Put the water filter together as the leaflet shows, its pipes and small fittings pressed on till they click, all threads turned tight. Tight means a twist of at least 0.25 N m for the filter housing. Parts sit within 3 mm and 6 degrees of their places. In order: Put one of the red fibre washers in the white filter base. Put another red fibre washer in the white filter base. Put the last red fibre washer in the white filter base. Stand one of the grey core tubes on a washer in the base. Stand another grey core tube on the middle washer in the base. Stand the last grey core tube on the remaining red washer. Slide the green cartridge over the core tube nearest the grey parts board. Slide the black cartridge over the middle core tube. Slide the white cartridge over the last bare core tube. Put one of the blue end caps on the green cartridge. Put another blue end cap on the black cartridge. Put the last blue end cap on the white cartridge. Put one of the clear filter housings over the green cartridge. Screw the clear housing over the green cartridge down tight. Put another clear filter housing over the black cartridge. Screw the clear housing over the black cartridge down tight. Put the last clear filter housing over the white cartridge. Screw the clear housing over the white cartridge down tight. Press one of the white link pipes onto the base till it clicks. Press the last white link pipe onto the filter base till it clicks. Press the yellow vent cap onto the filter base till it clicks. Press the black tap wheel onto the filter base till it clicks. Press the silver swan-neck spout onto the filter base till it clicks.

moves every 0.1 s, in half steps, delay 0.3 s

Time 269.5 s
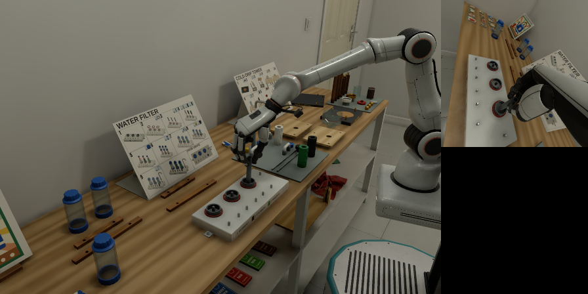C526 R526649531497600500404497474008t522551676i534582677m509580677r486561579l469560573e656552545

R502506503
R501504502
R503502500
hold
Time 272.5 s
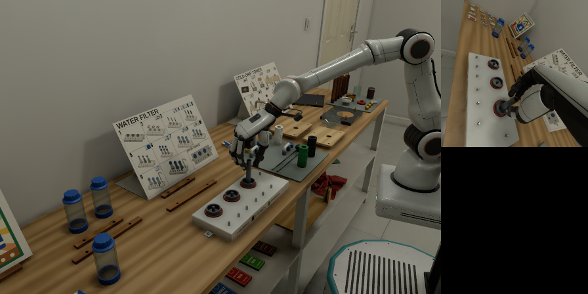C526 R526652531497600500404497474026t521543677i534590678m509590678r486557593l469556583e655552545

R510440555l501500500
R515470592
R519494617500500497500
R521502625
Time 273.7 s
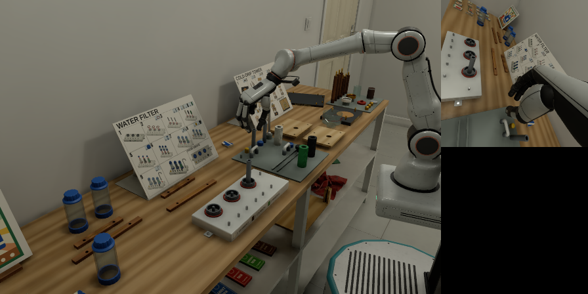C526 R534639587498600500404498473026t521543677i534590678m509590678r486557594l470555585e657553558

R514514577
R511526557
R507534535
R504532515
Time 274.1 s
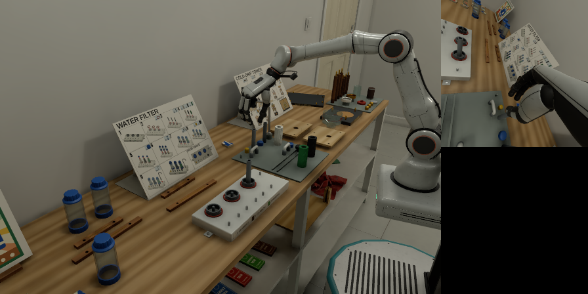C526 R537641612499600499404499473026t521543677i534590678m509590678r486557594l470555585e652557569

R502524503
hold
R503500498502500499500
hold
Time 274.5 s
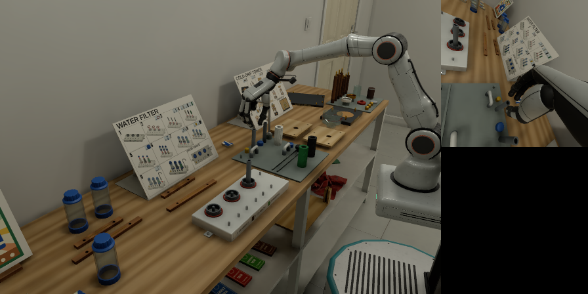C526 R538647616500600499404499473026t521543677i534590678m509590678r486557594l470555585e650559572

hold
hold
R499510496
R497524492
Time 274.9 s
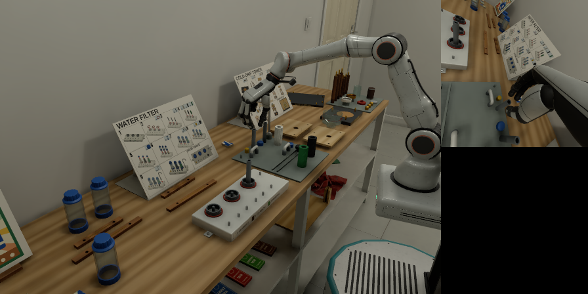C526 R538648616500600500404500473026t521543677i534590678m509590678r486557594l470555585e650559572

R498534494
R500534497
R500530500
R502522499
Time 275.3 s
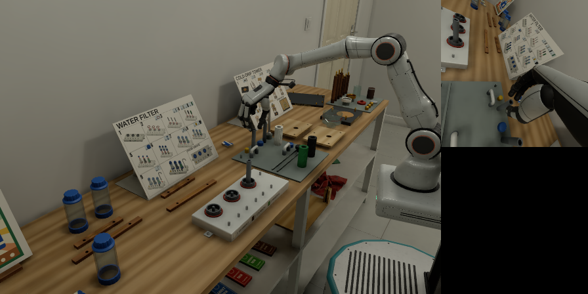C526 R538652615500600500404500473026t521543677i534590678m509590678r486557594l470555585e649560572

hold
R503500500
hold
hold
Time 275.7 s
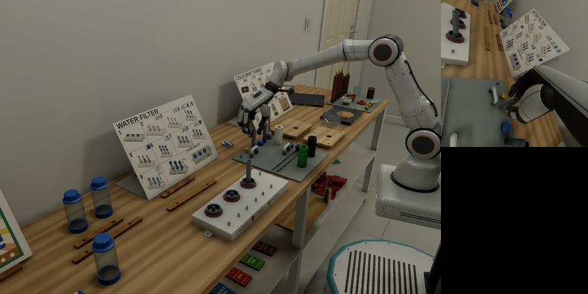C526 R537658615500600500404500473026t521543677i534590678m509590678r486557594l470555585e647561573

Rt500504500i500496500m500497500
Rt500506500i500494500m500494500
Rt500506500i500494500
Rt500506500i500494500m500494500
Rt500506500i500494500m500494500
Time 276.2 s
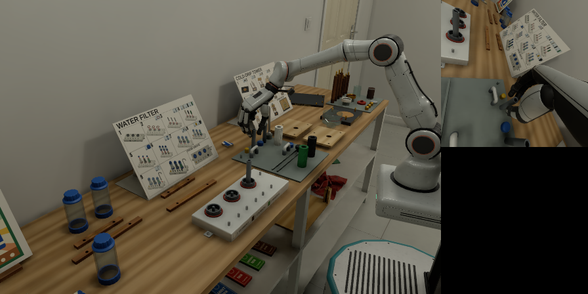C526 R537658615500600500404500473022t521545677i534588678m509588678r486557594l470555585e647561573

Rt500506500i500493500m500494500
Rt500501499i499495499m500500499
Rt501506498i499498499m499497498
Rt501511496i499497498m499496497r500501497l500501497
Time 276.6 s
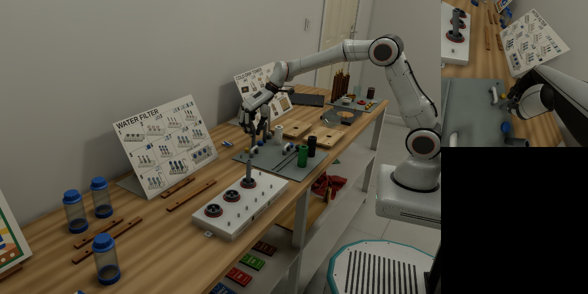C526 R537658615500600500404500473010t521550678i534581679m509582679r486557594l470555585e647561573

Rt501512496m500495498r500500496l501500496
Rt501509497r500500496l501501496
Rr500500496l501501496
Rr500500496
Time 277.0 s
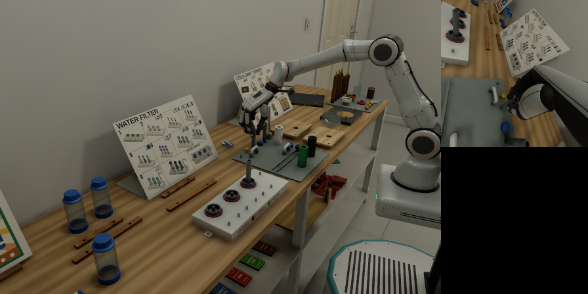C526 R537658615500600500404500473008t521552677i534580678m509582678r486557591l470556582e647561573

Rr499500496l500501497
Rr499501496l500501497
R502496499t500509498m499495498r500501496l500501497
R502488499r500501496l500501497
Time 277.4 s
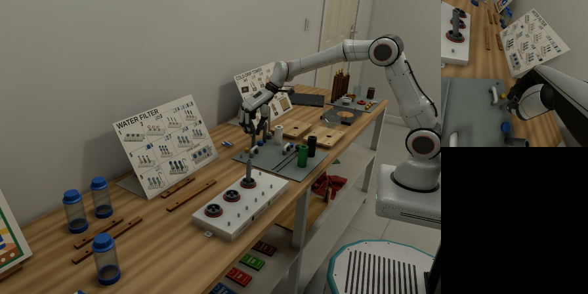C526 R537658615500600500404500473008t521552677i534580678m509582678r486557587l470557578e647561573

R502478499r500501497l500501497
R502468499t501510497i499496498r499502498
R500462497r499502498
R499448488
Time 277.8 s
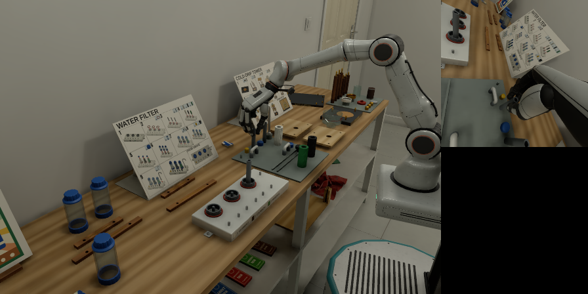C526 R537656615500600500404500473008t521552677i534580678m509582678r486558582l469558574e648561573

R495438474i498495499m500494498r500502499
R486438445r500502499
R478450416t501510497
R472466395
